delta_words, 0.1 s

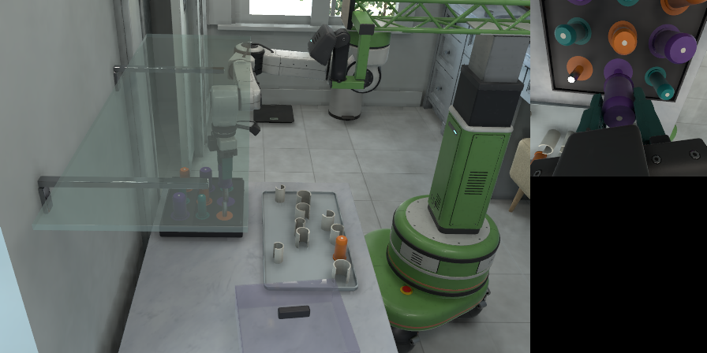R -95 781 1289, 0 100 0, -31 0 95, 37. Base. Camera 929, 1 53 85, 100 -3 0

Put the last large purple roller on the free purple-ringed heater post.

R down 19 tipaway 0 close 37 B500500500
